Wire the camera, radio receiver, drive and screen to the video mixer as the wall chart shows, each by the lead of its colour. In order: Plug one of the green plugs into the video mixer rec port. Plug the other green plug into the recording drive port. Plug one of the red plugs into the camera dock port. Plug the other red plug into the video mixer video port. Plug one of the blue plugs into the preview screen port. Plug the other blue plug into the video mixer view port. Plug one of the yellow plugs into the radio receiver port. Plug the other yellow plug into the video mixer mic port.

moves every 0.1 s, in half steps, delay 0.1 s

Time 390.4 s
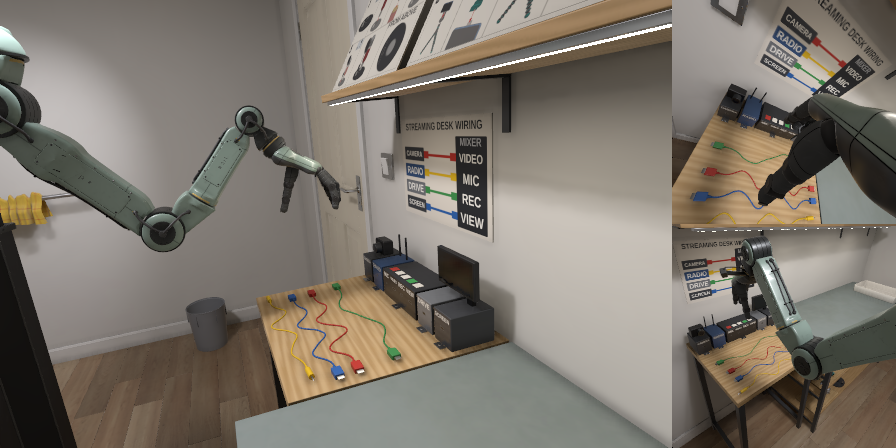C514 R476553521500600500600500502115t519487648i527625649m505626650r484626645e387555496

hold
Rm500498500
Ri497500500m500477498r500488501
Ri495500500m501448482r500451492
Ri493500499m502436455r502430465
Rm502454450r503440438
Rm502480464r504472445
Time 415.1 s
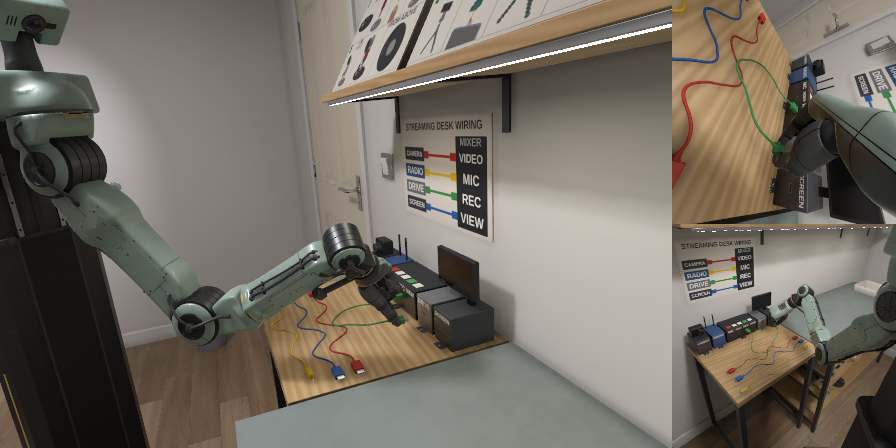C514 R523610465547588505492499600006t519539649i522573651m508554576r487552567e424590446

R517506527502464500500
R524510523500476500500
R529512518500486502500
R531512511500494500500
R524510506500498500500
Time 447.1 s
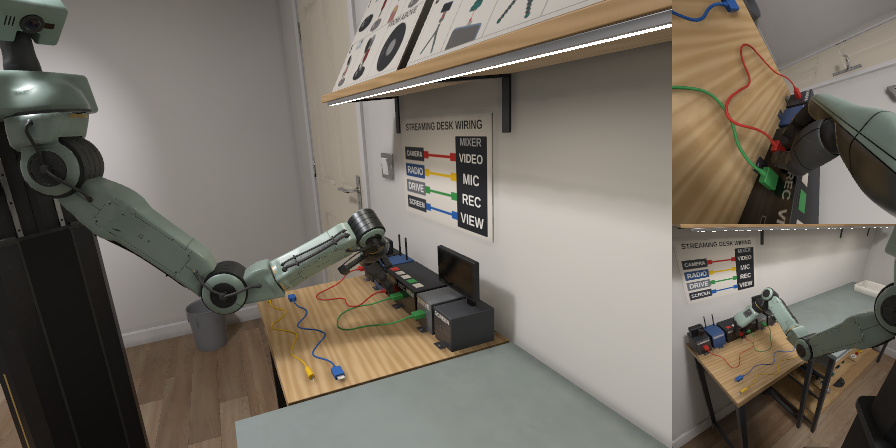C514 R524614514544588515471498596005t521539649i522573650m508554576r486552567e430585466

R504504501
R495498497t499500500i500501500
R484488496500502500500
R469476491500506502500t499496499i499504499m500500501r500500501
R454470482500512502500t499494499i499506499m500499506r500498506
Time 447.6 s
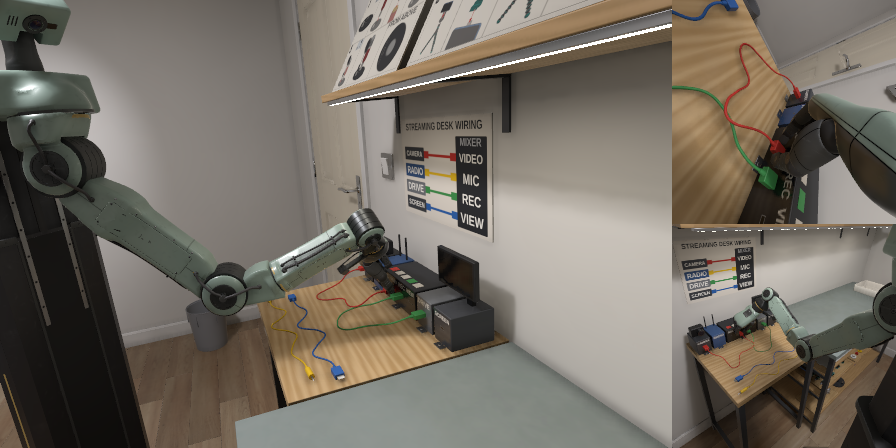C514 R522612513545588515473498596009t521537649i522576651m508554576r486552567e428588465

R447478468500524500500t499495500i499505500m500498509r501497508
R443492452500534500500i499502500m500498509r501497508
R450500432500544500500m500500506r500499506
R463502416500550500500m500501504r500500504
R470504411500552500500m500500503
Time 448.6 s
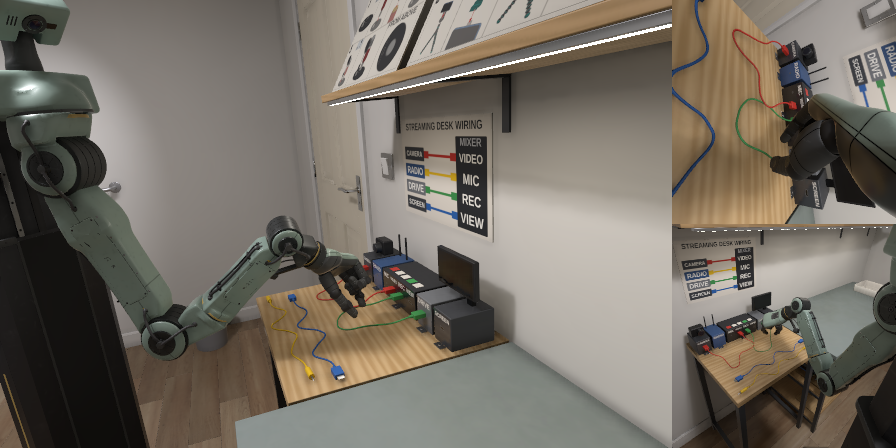C514 R500609473541588478552497585016t520532649i520581650m508553590r487548580e393607457

R475504407498554500500
R475504407498554500500
R478508411498550500500
R480514418496544501500
R483520430496536501500
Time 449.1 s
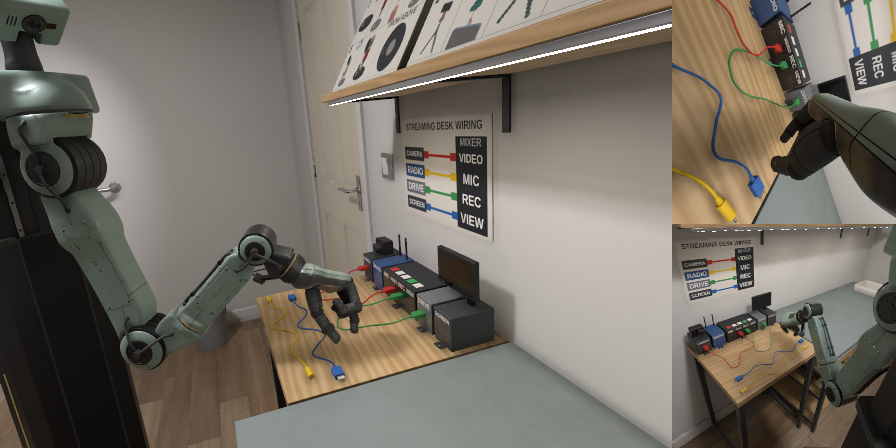C514 R493611447526589461586497551015t519532649i520581650m508553590r487548580e384609455

R487524446498526500500
R491520463498516500500
R495514479498510500500
hold
R500502498
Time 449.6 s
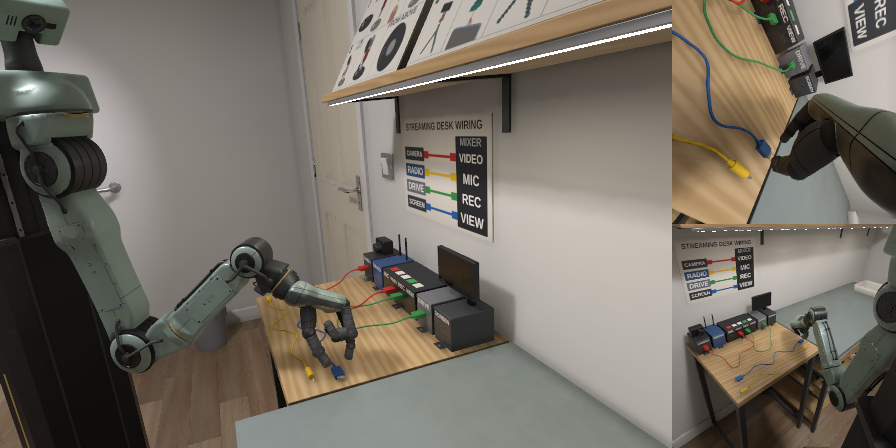C514 R489616435517588456594498534015t519532649i520581650m508553590r487548580e381610455

hold
hold
R497508505
R495516512
R495524514
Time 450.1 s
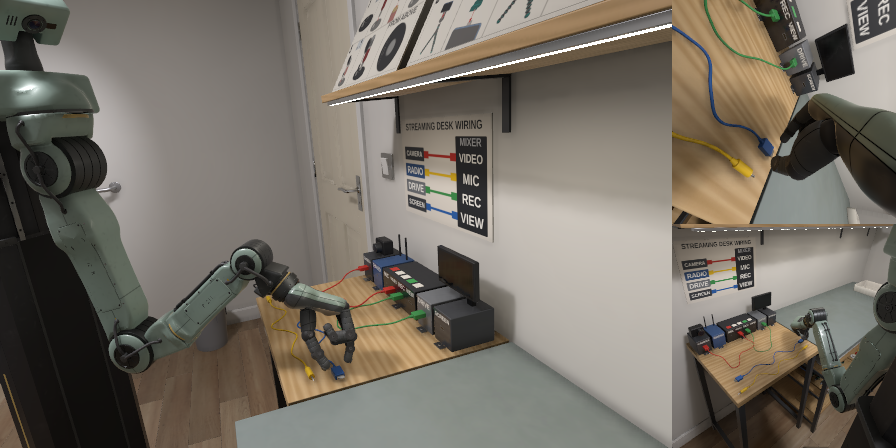C514 R489618437517588456594498534015t519532649i520581650m508553590r487548580e379610455

R495528514
R496524507
R499518502
hold
hold
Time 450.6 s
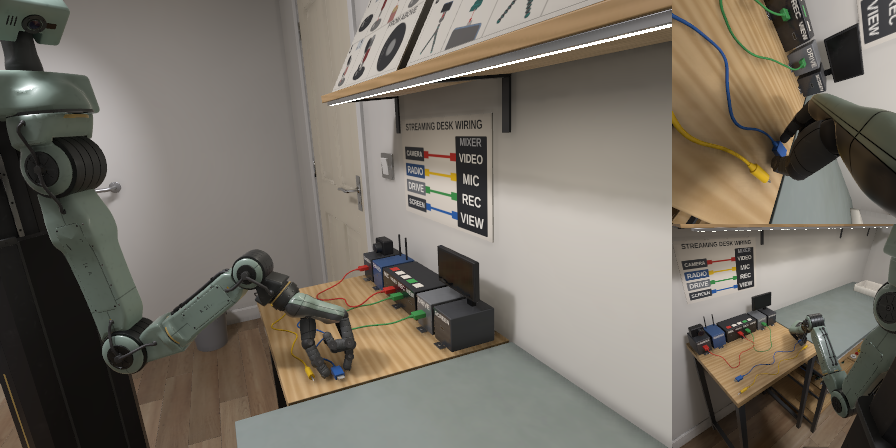C514 R488623439517588456594498534015t518532649i520581650m508553590r487548580e376611456

hold
Rt501504500i500497500
Rt501505500i500496500
Rt501506500i500495500
Rt501506500i500495500
Rt501505500i501495500
R500504498t501505500i501494500
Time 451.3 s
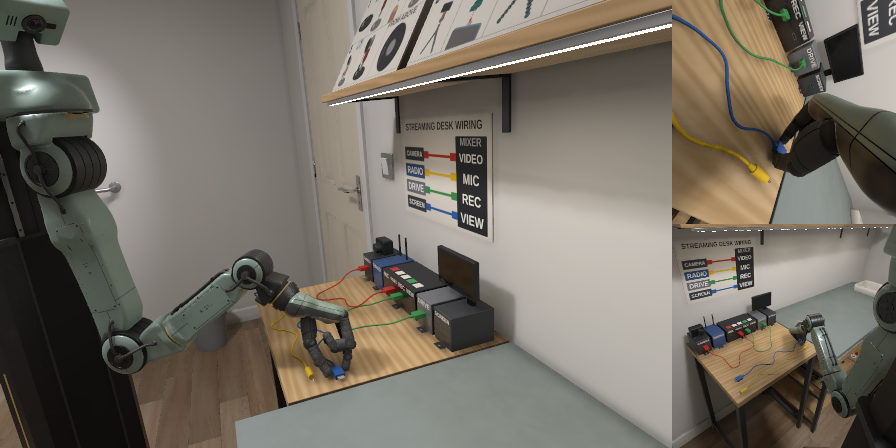C514 R488623439518588456594498534008t518538649i520577651m508553590r487548580e376611456

Rt501502499i501497499
Rt501504498i501495498m500500497r500500498
Rm500499496r500500496
Rt501506499i501493499
Rm500500496r500500497
Rr500501497
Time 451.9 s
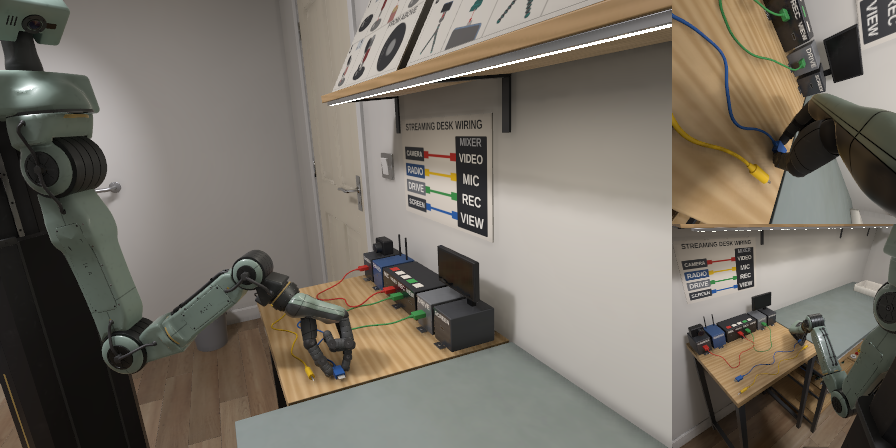C514 R488623439518588456594498534006t519539649i521576650m508552586r487548576e375611456

hold
R498500499t501509498i501490497m500500499
R498492499t501514496i502485495m500500497r500501498
R502478500500498500500t502515496m500500496r500501497
R509466502500492500500t501510497i501490497r500501497
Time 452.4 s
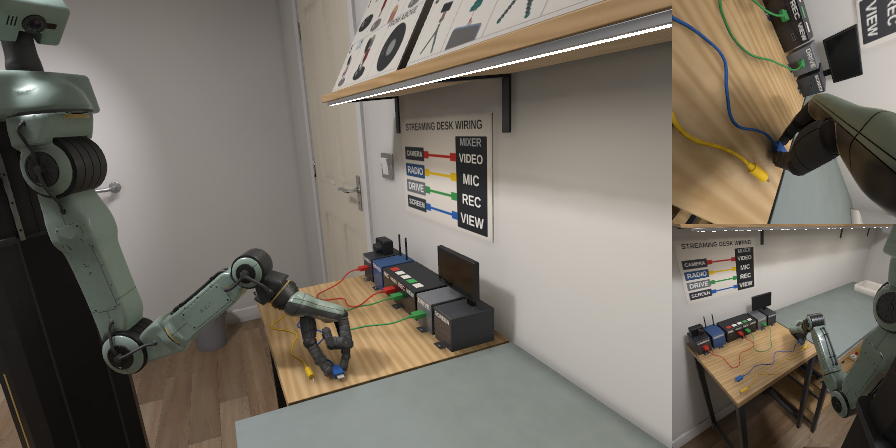C514 R488620438518588456594498535005t519540649i521574650m508553581r487550572e377611456

R520460505500478502500t501509498i501492498m500500496r500501497
R531460509500464502500m500501497
R540464511500456500500t502511497i502490497r500501498
R544472512500450500500t502512497i502488497m500501498
R546480511502448500500t502514496i502487496
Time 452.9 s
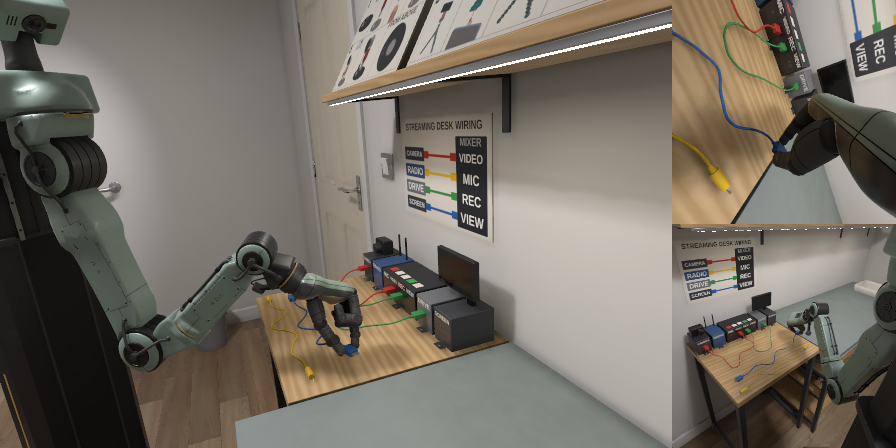C514 R498611441531588464576499565006t519540649i521574650m509554577r487552568e390608452

R548490511502448500500t502515496i502486496
R548498511500448502500t502517495i502484495
R548502511500448502500i502483495r500500499
R550502510502448500500
R550504510502448500500i503483495
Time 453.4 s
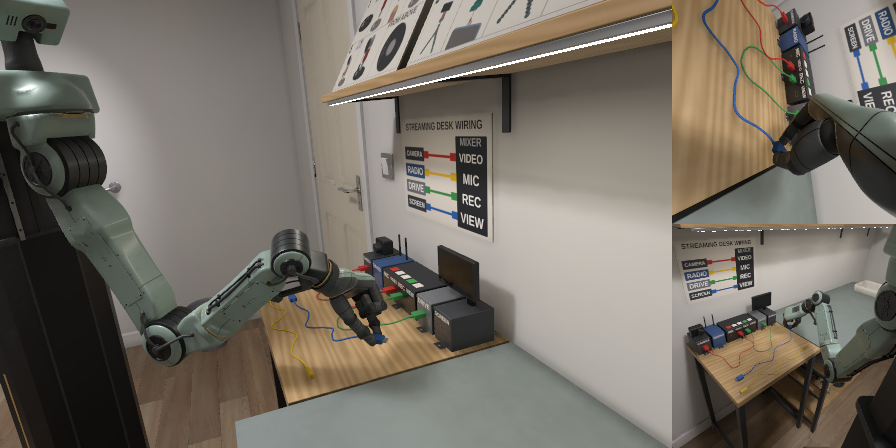C514 R510610445543588482540499592005t519540649i521574650m509554576r487552568e405602446

R550502510502448500500
R550502510502448501500
R548502511500452502500
R544502512500456500500
R542504510500462500500
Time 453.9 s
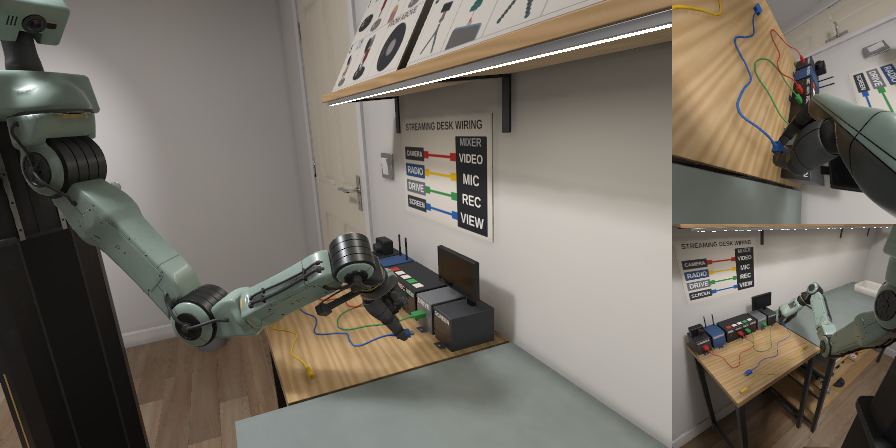C514 R524611449546589505492499600005t519540649i521574651m509554576r487552567e425588439

R542506510500470500500
R540508511500480500500
R535512510500490500500
R529512509500494498500
R520508507
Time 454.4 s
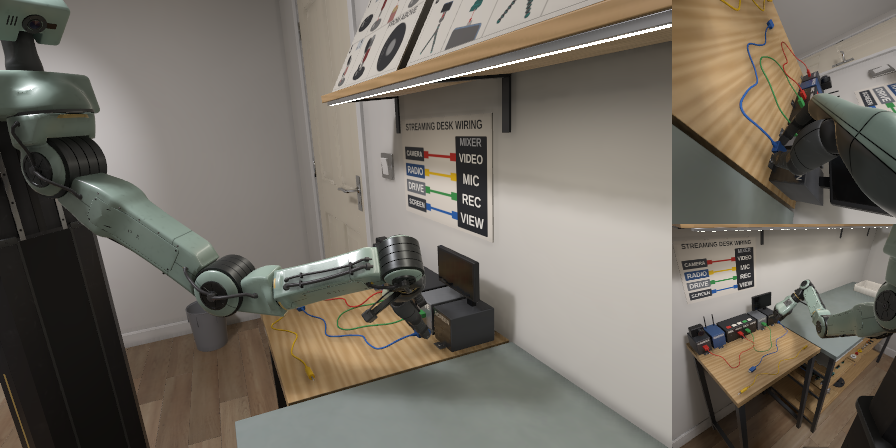C514 R536614453544588516470498595005t519540649i521574651m509554576r487552567e442571437

R511504503500500500500
R504500501500500500500t503514496i502487496
Rt502509497i501491497
R500500500t502508498i501492498
Rr500500501
